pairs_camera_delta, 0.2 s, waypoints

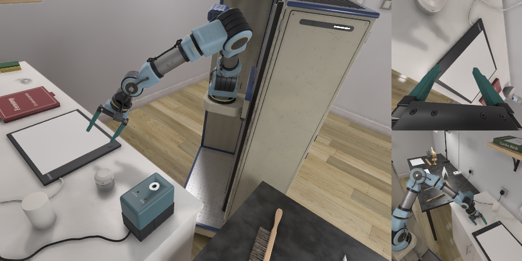R -352 12 867, -60 69 41, -79 -46 -40, 80. Camera 671, 9 -79 -60

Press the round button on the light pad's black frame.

position x=-6 y=-7 z=+14 rotation rx=+0.1 ry=-5.5 rz=+3.7
